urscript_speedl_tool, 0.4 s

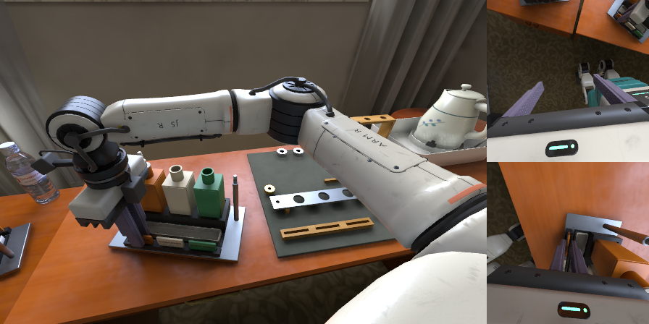R -216 390 255, -1 100 0, 12 0 99, 14. L -367 64 -81, 0 100 0, 83 0 56, 128. Base. Head -34 37. Camera 431, 0 61 79, 100 0 0

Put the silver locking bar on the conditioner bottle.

speedl(in_tool([-0.060, -0.013, -0.080, 0.00, 0.00, 0.00]), a=5) # right
rq_move(148) # right
speedl(in_tool([0.000, 0.000, 0.000, 0.00, 0.00, 0.00]), a=5) # left
rq_move(0) # left
set_base([0.000, 0.000, 0.000])
set_head([0.00, 0.00])
